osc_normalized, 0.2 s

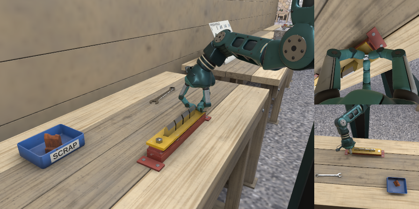R 268 -197 46, 0 0 -100, -100 4 0, 12, tips 0 -14 135, 12 7 135, -13 8 135. Base. Camera 301 563 389, 13 -91 -40, -99 -15 1

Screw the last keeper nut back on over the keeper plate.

[-0.002, -0.001, 0.001, 0.009, 0.002, -0.536, 1.00, 0.000, -0.012, 0.006, 0.019, 0.006, 0.013, -0.019, 0.006, 0.013, 0.000, 0.000, 0.000]
